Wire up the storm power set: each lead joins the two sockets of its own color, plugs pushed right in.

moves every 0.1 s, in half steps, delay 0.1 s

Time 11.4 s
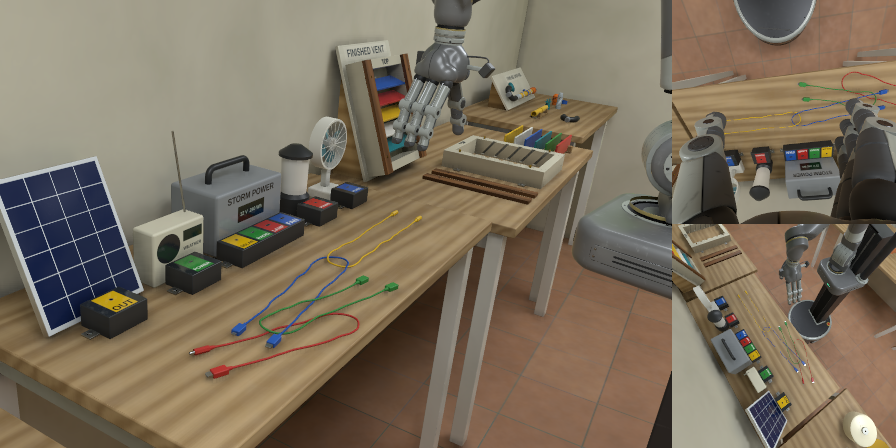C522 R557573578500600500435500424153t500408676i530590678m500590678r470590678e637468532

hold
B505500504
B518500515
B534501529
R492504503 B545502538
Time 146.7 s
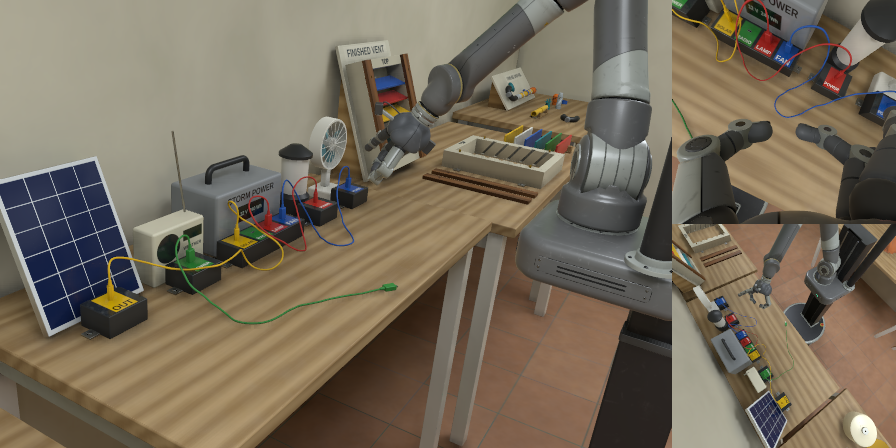C522 R531611614455589508504493600028t500474658i530624657m500525660r470624657e626483574

R519496422501470447500
R519498413505468450500
R523502402508464455500
R526510396509462461500
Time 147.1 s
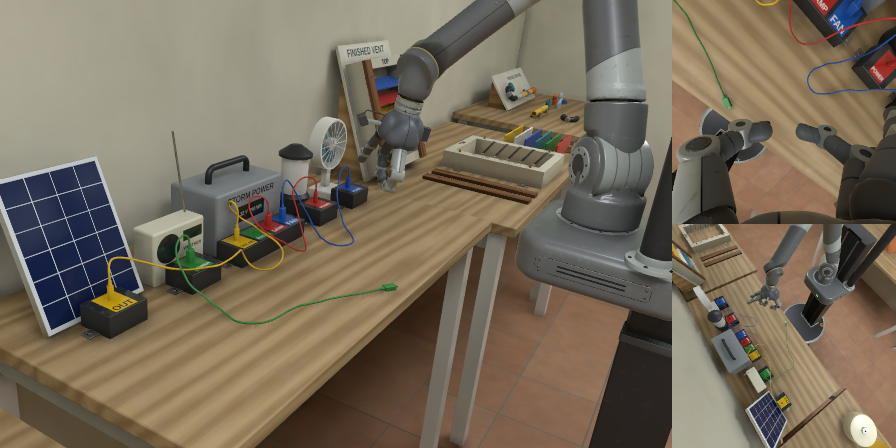C522 R536611595490599504479494597028t500474658i530624657m500525660r470624657e616481566

R527536397507464476500
R523566406503466489500
R519590429500472496500
R514600454499480498500e440532550
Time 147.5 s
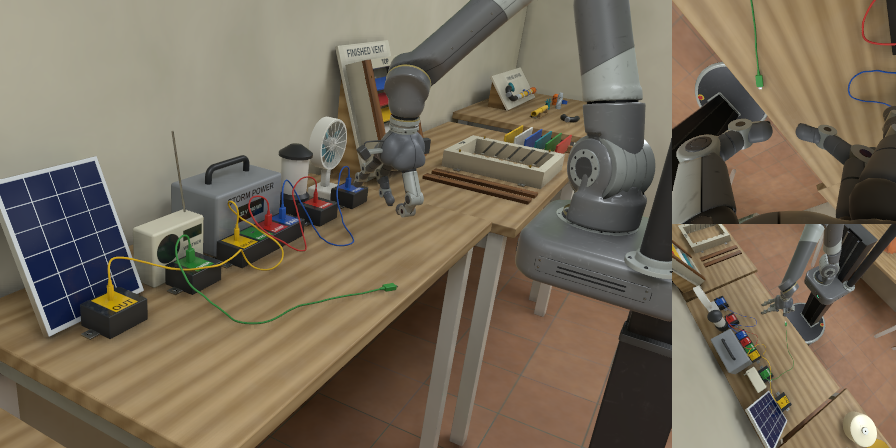C522 R542621574503600508453494588028t500474658i530624657m500525660r470625657e608483567

R508594468e437536547
R505580475498496501500e440534532
R506562481e452528516
R504544486e464520508
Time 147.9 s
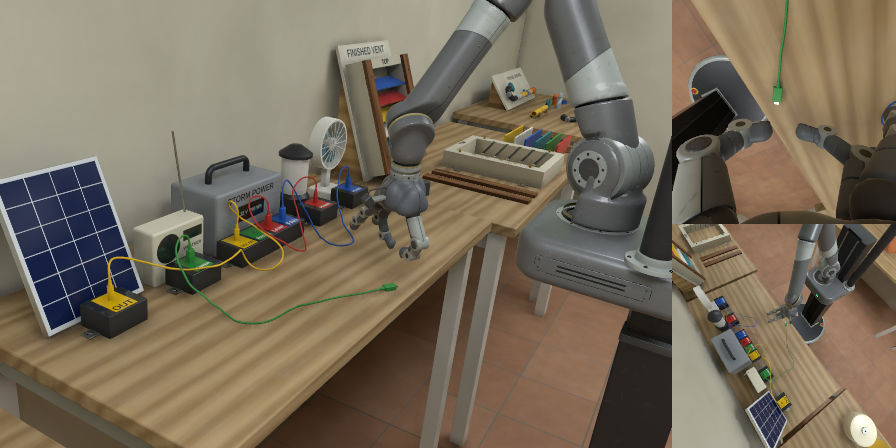C522 R544639568504600508447495585028t500474658i530624657m500525660r470625657e597489574

R503524494e481510503
hold
hold
hold
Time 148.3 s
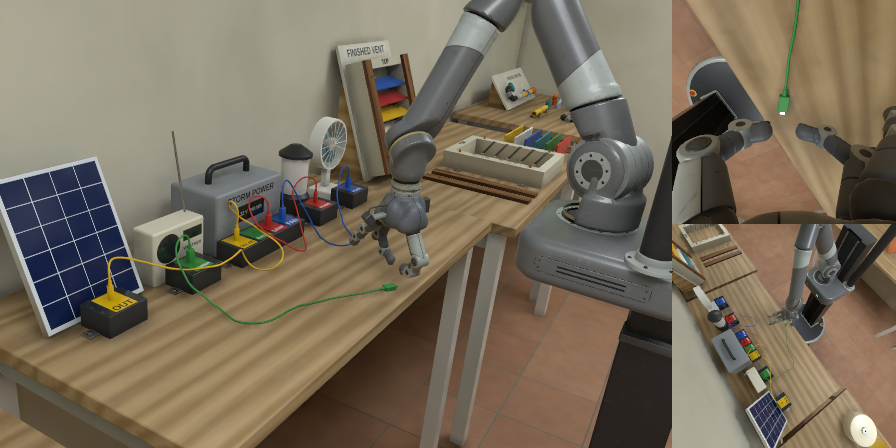C522 R545645566503600508447495585028t500474658i530624657m500525660r470625657e592492575

R486516496
R475536491
R474548489
R479548491
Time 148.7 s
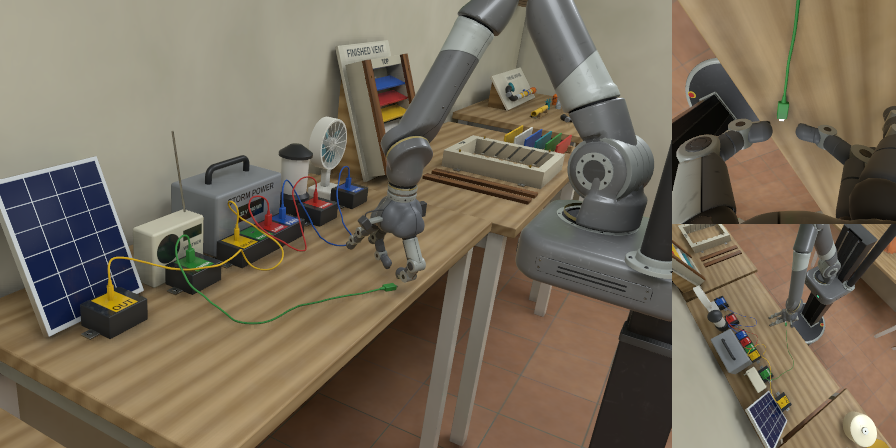C522 R541651565503600508447495585028t500474658i530624657m500525660r470625657e585497576

R491538496
R497526499
R500514500501502502500
hold
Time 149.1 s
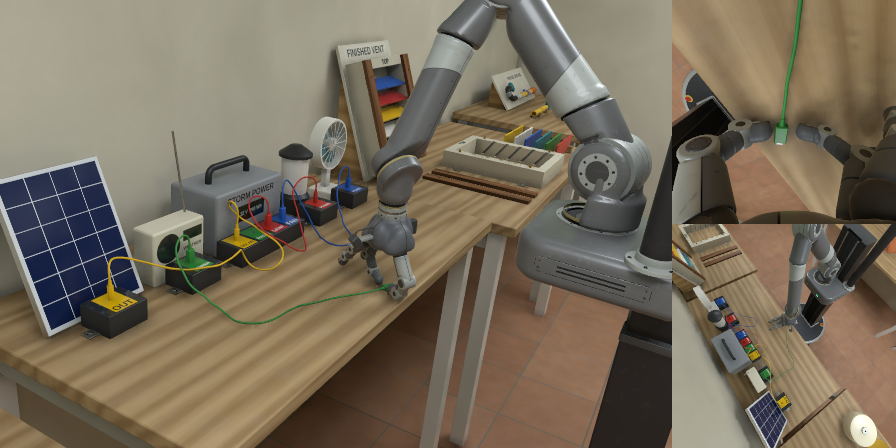C522 R539658564504600508447495585028t500474656i530624657m500525660r470625657e579501576

Rt500505502m500495501
hold
hold
Rm500495500
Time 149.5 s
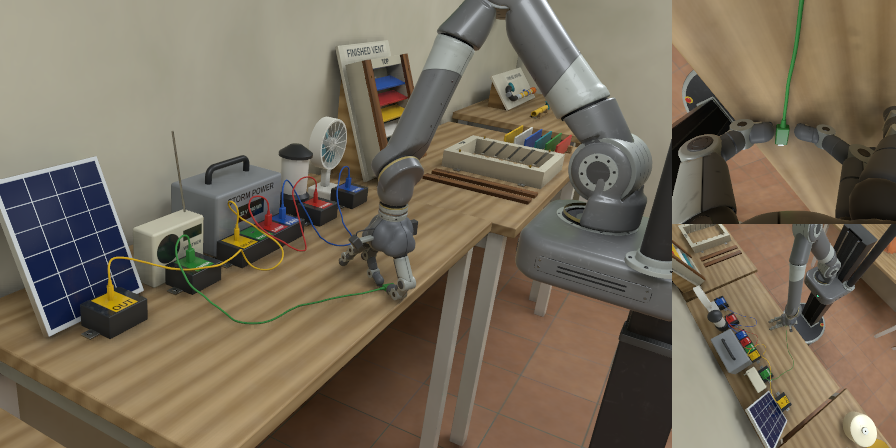C522 R539658564503600508448495585020t500478657i530624657m500521660r470625657e579501576

Rt500502501m500495500
Rm500495500
Rt500502501m500495500
Rt500506497i500499501m500487493r500498502
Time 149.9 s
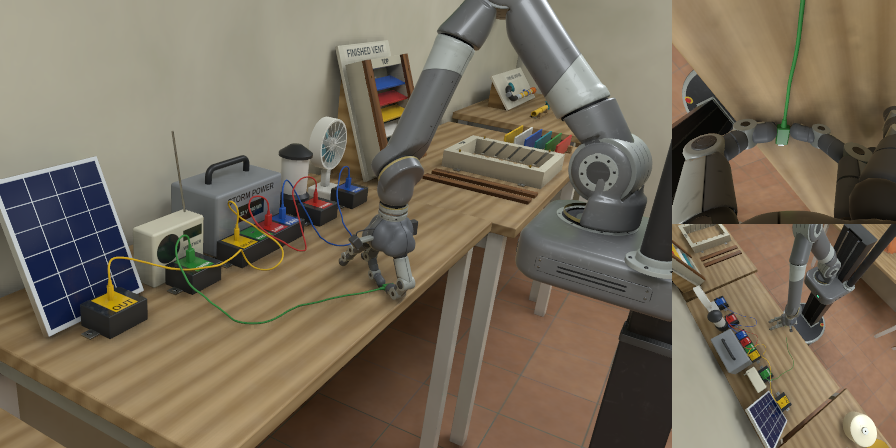C522 R539658564503600508448495585015t500479657i530624657m500517660r470625657e579501576

Rt500515491i500497503m500474482r500495504
Rt500522486i500494505m500465472r500493506
R499500503i500492506m500467474r500492506
R499494503t500523487i500492506m500465474r500492506
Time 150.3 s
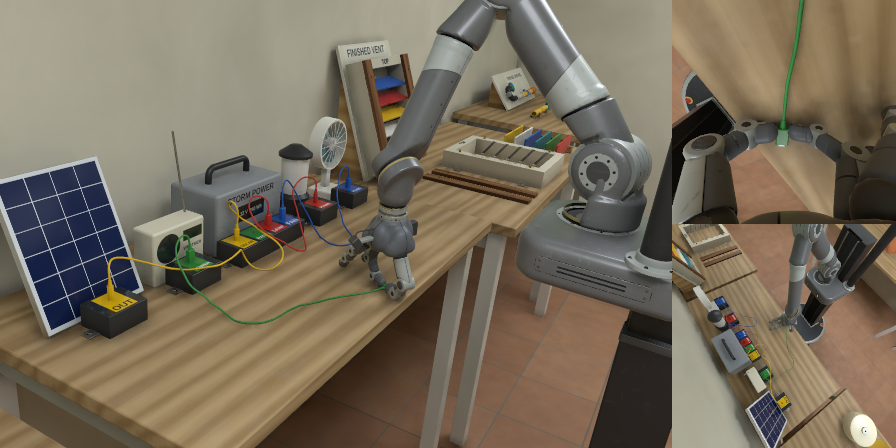C522 R539658564503600508448495585011t500481656i530622659m500515659r470621660e579501576

R501486502i500492506r500492506
R502476499i500492505r500492505
R502470499i500492505m500464472r500492505e524484503
R500466500i500492505r500492505
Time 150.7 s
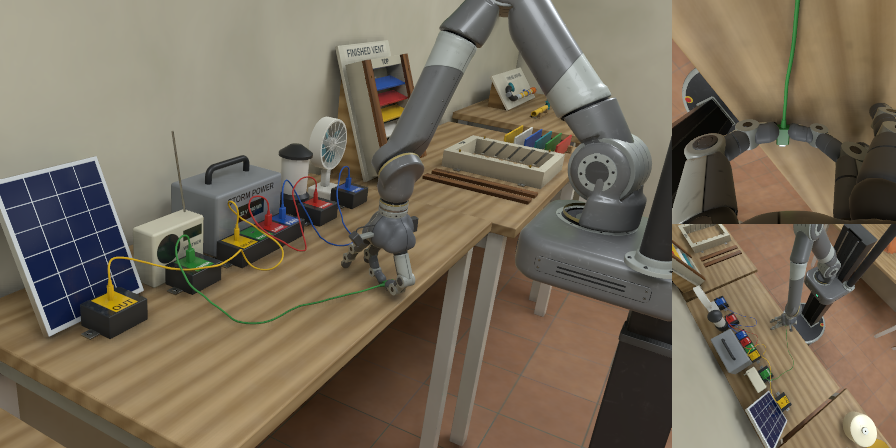C522 R539654564503600508448495585010t500482656i530611667m500515659r470610668e583498576

R498466501i500494504r500493504
R500470500i500494504r500493504
R500480500i500494504r500493504
R500490500i500494504r500494503
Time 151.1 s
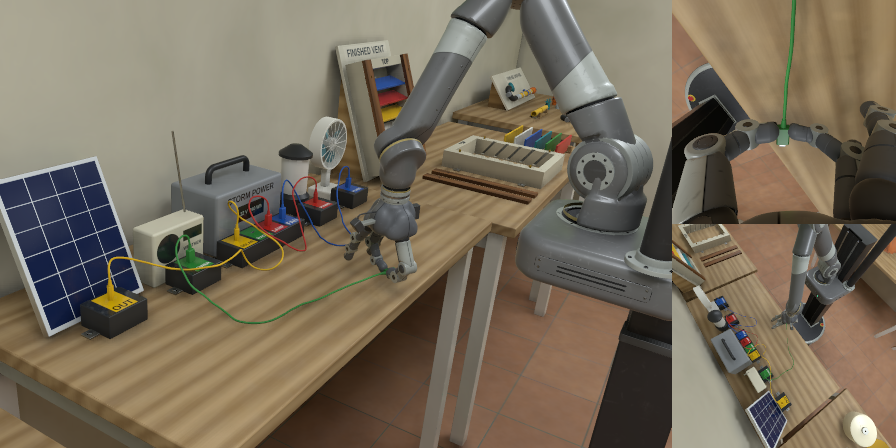C522 R539647564503600508448494585010t500482656i530603671m500515659r470602672e588495575

Ri500493504r500494503
hold
hold
hold
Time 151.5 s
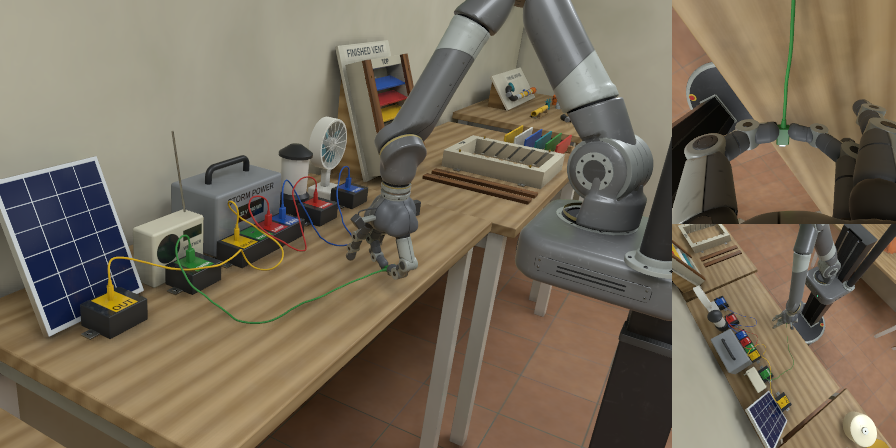C522 R539647564503600508448495585010t500482656i530597675m500515659r470596675e588495575

hold
Re496496484
Re492492468
Re491490462
Re490490460
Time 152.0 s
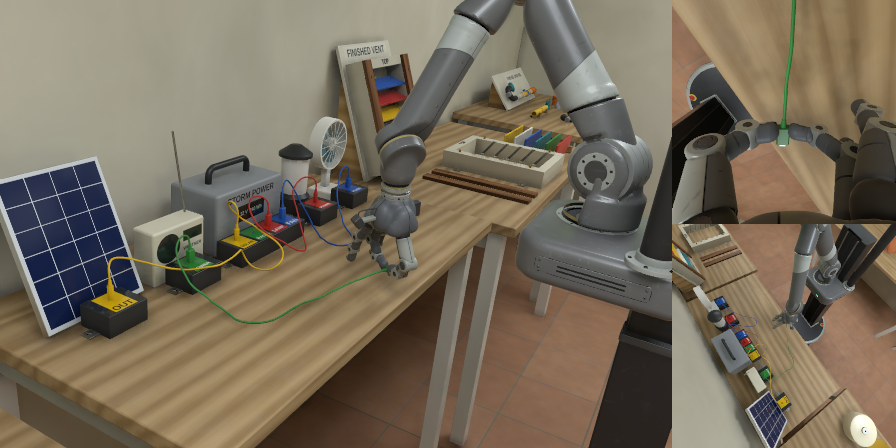C522 R539647564503600508448495585010t500482656i530596676m500515659r470595676e587493570

Re491492462
Re492494464
Re493494465
Re491496466
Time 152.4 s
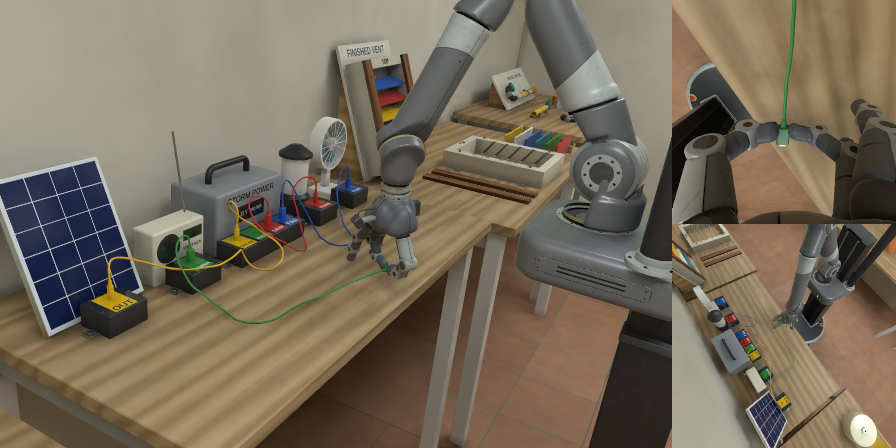C522 R539647564503600508448495585010t500482656i530596676m500515659r470595676e585492564

Re491496466
Re492496468
Re493498470
Re493500470
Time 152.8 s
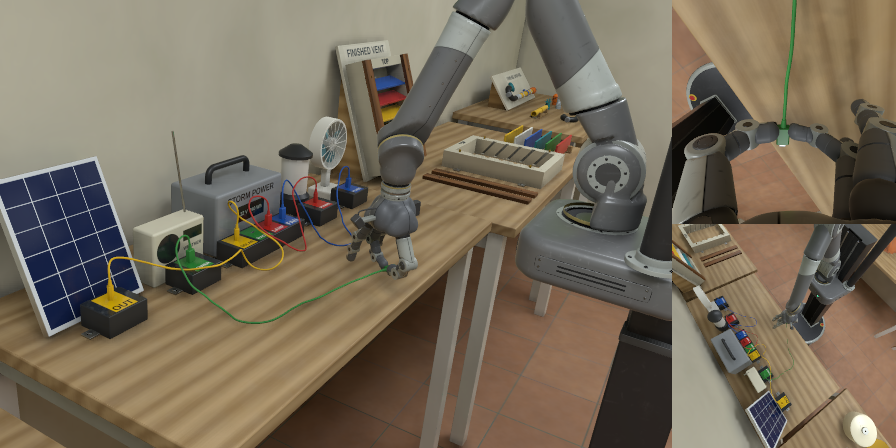C522 R539647564503600508448495585010t500482656i530596676m500515659r470595676e584491556

Re493500470
Re493500470
Re493500470
Re493502470
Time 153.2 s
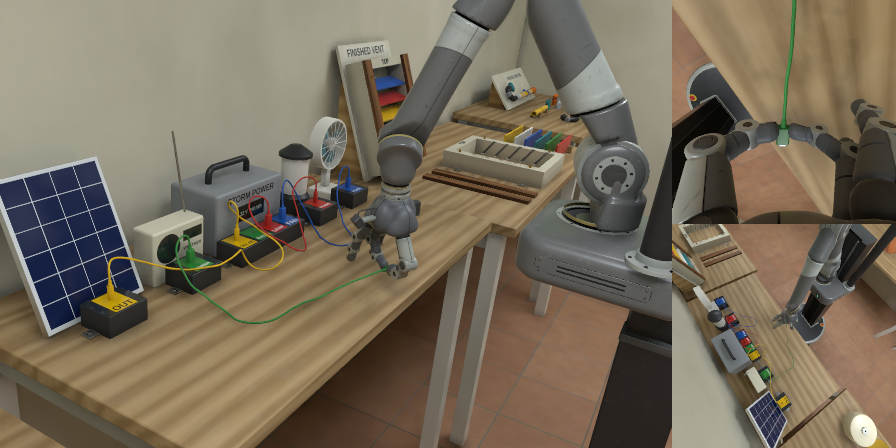C522 R539647564503600508448495585010t500482656i530596676m500515659r470595676e582490548

Re493502470
Re493502470
Re494502472
Re494504472
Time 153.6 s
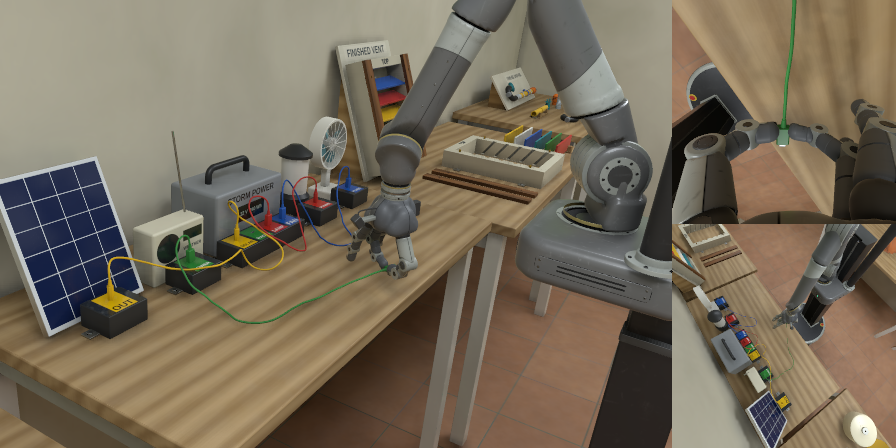C522 R539647564503600508448495585010t500482656i530596676m500515659r470595676e581490543

R496488502
R489466506502504499500e521488484
R482442509500516500500e534480484
R478426510500532500500e541478487
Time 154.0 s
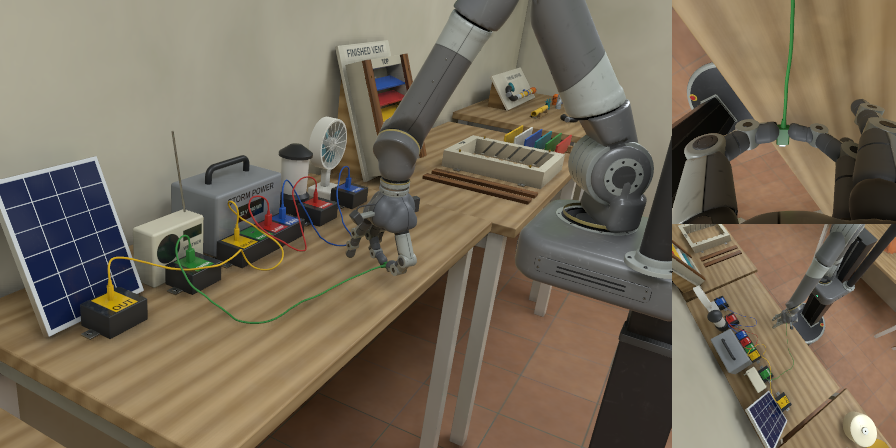C522 R538644565503600508449495586010t500482656i530596676m500515659r470595676e583490539

R474422511500546500500
R474428514500556500500
R467436515499562498500
R458446520499562498500
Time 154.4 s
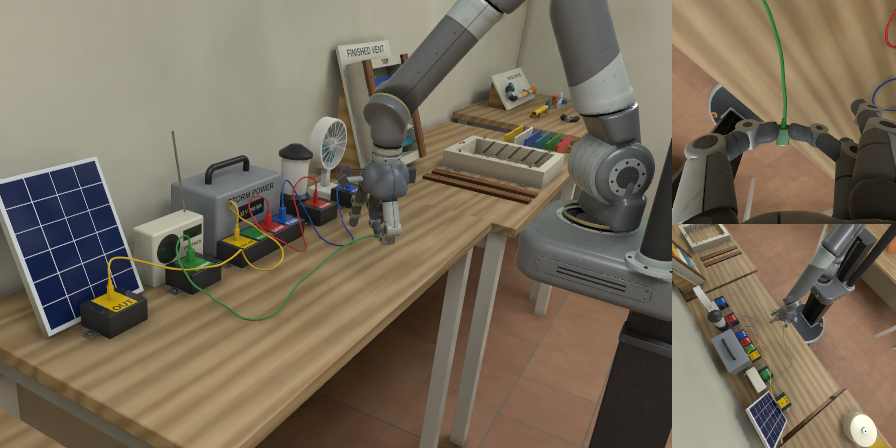C522 R532625567505600506485495599010t500482656i530596676m500515659r470595676e591485536

R450460525501562502500
R442476527504558512500
R442488527509548525500
R449498523516538539500
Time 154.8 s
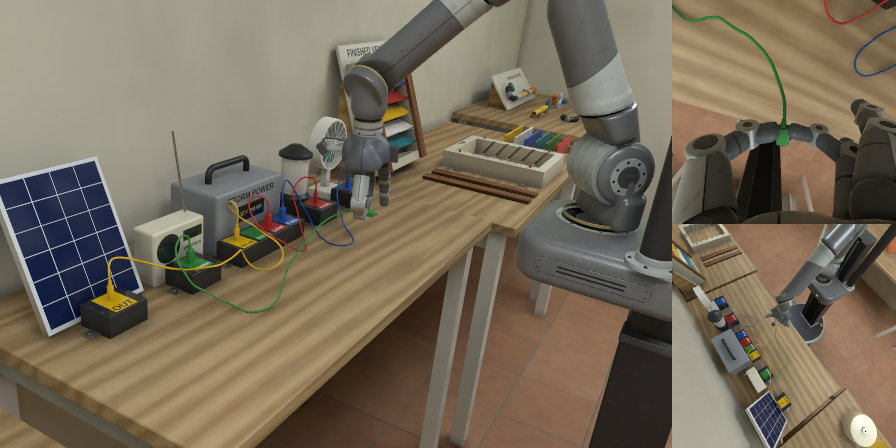C522 R520618573502600505530494595010t500482656i530596676m500515659r470595676e588486535

R457502521524526549500
R466506516528514548500
R468506512530506548500
R469506510529500546500
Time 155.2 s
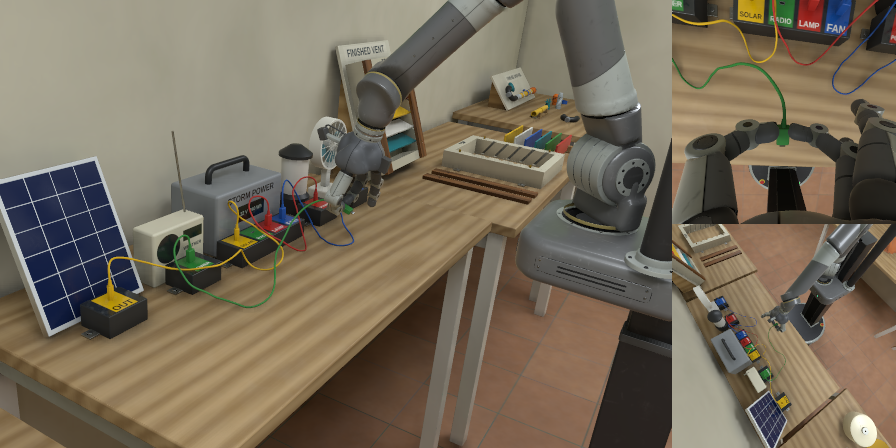C522 R511618578472593524549492587010t500482656i530596676m500515659r470595676e593485528

R472506508528496544500
R475508509527494542500
R476508510527494542500e451546422
R474506511529494541500
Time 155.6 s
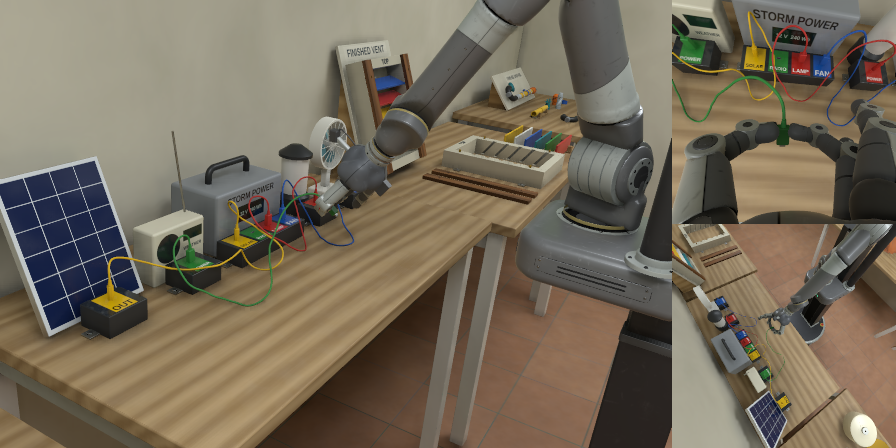C522 R504619580445574539550491586010t500482656i530596676m500515659r470595676e586491513

R475506513529496541500
R474508511528496540500
R473510512528494540500
R466510516529494541500e406610473
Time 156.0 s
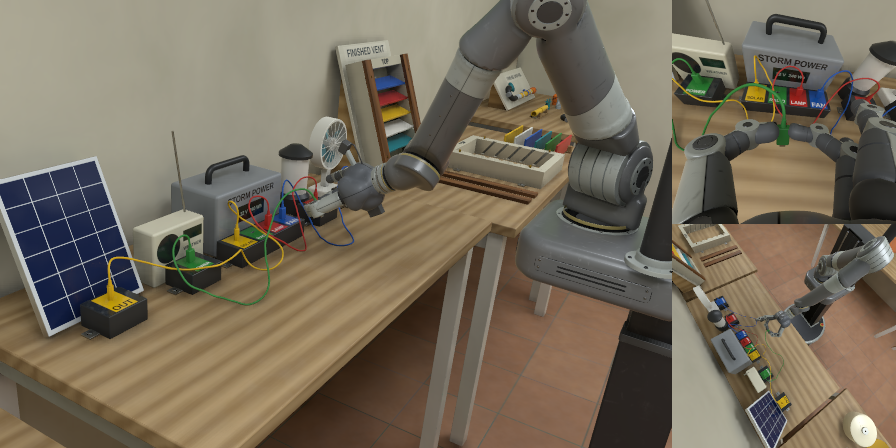C522 R498620583428549549550489586010t500482656i530596676m500515659r470595676e575504501

R457512521530494543500e402610507
R452514525527496538500e411606525
R446514526519496526500
R443510526510496515500
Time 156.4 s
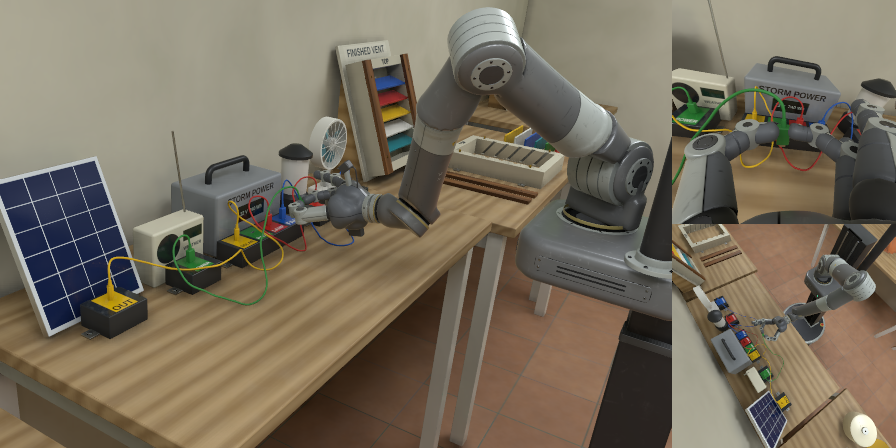C522 R486622588416513552551487585010t500482656i530596676m500515659r470595676e553530502

R453506523
R468504517
R486500508
hold
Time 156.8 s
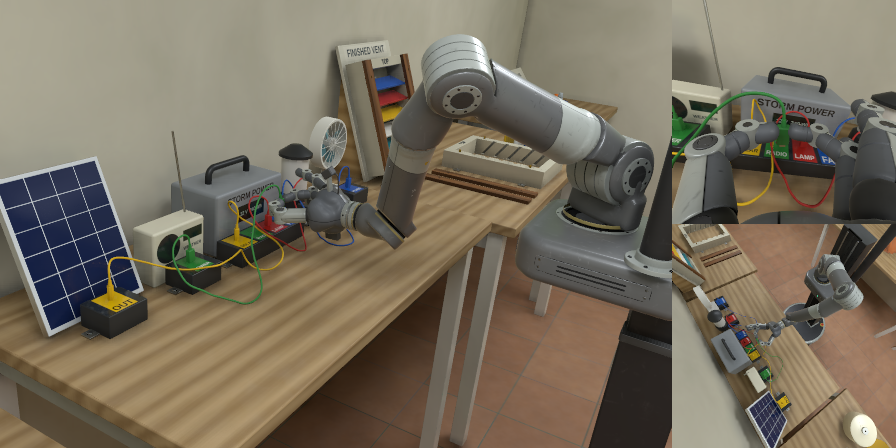C522 R477623592415508552550487585010t500482656i530596676m500515659r470595676e549534505

R500500500
hold
R496506502
R492522506t500522485i500499500m500464473
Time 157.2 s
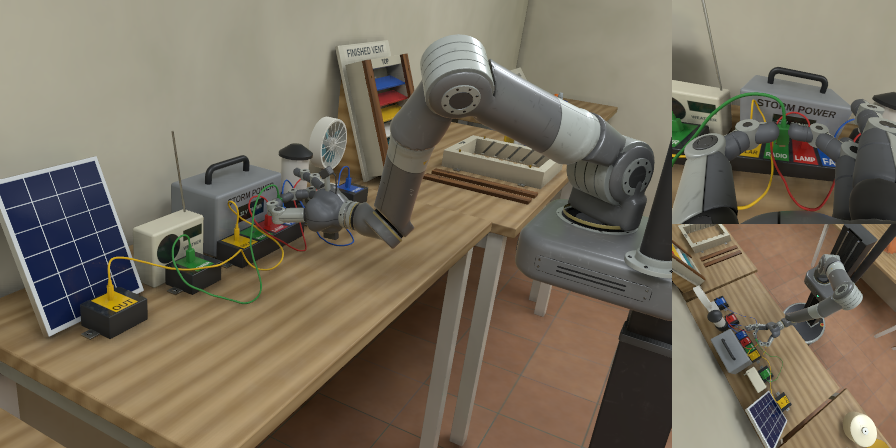C522 R477623592415508551550487585010t500482656i530596676m500515659r470595676e549535505

R484538513
R480542518
R474536519
R466526521e484534513
